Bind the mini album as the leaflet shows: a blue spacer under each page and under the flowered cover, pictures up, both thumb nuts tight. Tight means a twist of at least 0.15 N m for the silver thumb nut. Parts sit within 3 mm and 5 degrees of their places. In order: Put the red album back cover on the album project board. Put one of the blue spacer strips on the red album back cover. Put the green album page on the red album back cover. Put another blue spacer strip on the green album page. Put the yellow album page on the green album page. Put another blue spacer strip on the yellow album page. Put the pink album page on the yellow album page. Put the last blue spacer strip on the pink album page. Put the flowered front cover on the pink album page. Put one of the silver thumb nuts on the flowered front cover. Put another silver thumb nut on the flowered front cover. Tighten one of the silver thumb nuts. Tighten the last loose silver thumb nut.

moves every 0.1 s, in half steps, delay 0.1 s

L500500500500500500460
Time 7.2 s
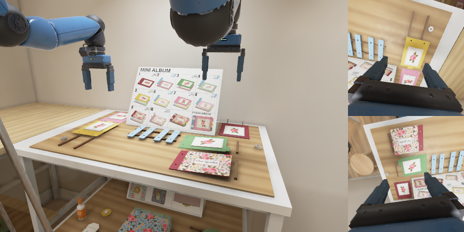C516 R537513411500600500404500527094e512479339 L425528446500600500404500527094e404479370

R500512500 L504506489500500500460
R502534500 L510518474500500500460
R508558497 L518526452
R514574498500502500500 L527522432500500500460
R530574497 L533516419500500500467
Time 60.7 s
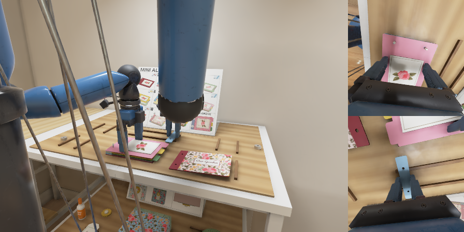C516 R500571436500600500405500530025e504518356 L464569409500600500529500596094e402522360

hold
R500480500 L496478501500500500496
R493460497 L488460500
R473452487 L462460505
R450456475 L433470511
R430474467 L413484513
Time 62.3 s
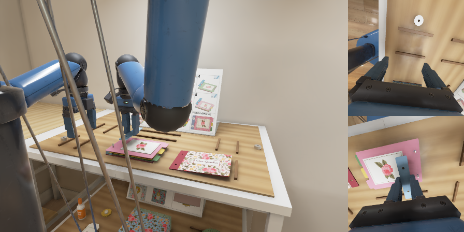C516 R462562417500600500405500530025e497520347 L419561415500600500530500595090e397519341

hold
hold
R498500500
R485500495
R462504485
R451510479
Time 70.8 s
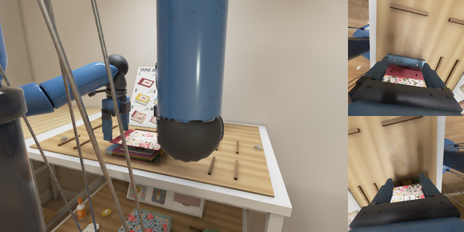C516 R496562399502600499470500405070e507522322 L448562413492600503530500595090e399522356

hold
hold
R483512507 L495510505
R474522511 L485520509
R478518510 L491518506
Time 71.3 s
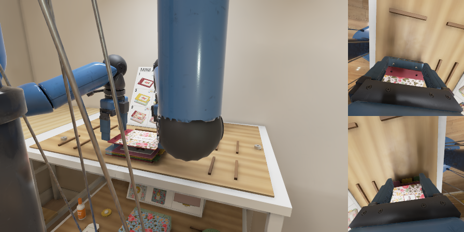C516 R495563399502600500470500405070e507522323 L447563414492600503530500595090e398522356

R489510506 L500510502
R494506503 L506508499
R494508503 L506508497
L506506499
hold
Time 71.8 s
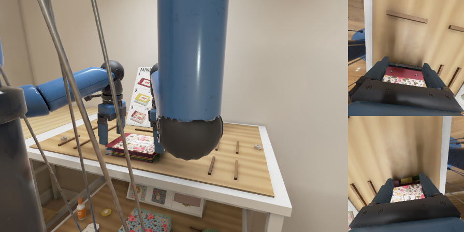C516 R493567400502600499470500405070e507522323 L445567415492600503530500595090e397522355

L506498499
hold
hold
R494504503 L506504499499500496500
R494508503 L506508499
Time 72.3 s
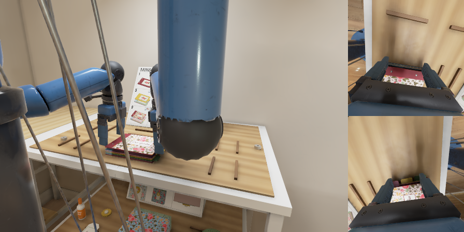C516 R493568400502600500470500405070e507522323 L445567415492600503530500595090e397522354

R494506503 L506506499
R494502503501500504504 L506502499500500498504
R498500502 L502500500
R502498502 L498498502
R504498499
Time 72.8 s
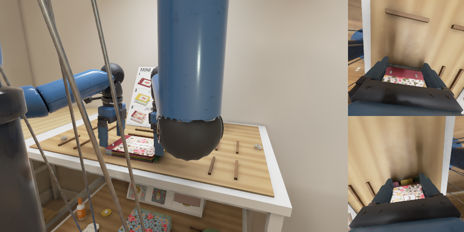C516 R493569400500600500470500405070e507522323 L445568415493600502530500595090e397522354

hold
hold
L498500500
hold
hold
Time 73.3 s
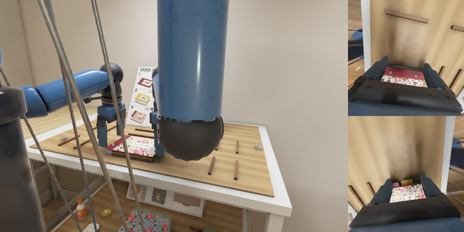C516 R493569400500600500470500405074e507522322 L445568415493600502530500595094e397522354

hold
R504478501500502500466 L496480501500492500460
R515458503500510500500 L490462502500480498460
R544460508500532500500 L478464504500454498460
R578476513500554500500 L464478505500430498460
R595488518500566498500 L456488506500418498463
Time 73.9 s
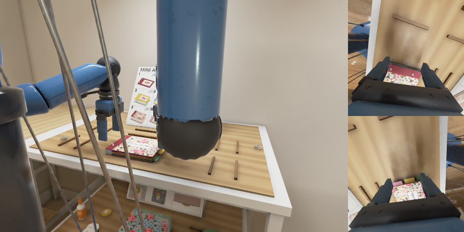C516 R500562401499600500454500411061e506522324 L441562416494600501505500600070e397521353

R601496519500570498500 L457496508500416500500
R603500517500570498500 L455500509500416500500
R603502517500568498500 L455500509502414500500
R601500519500570498500 L455500509502414500500
R603500519500570498500 L455500511502416500500
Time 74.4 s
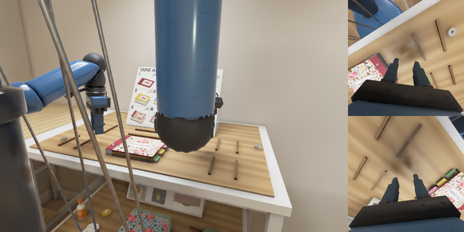C516 R525561406499600500413500451040e506522331 L430561418496600497437500578040e397521350

R603500519500570498500 L455498511502416500500
R603500519500570498500 L455498511502416500500
R603500519500570498500 L453500511502416500500
R601500517500568500500 L453500511502416500500
R599500517500566500500 L455500511502416502500
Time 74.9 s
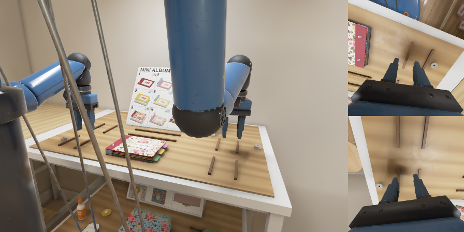C516 R556561412500600500402500521040e517520346 L416561421500600497400500499040e400521346

R593500517500562498500 L455500511502416502500
R576498514500550498500 L453500509502414502500
R553498508500536498500 L453500509500414502500
R525500503500520498500 L453500511500416502500
R506500501 L453498511500418502500
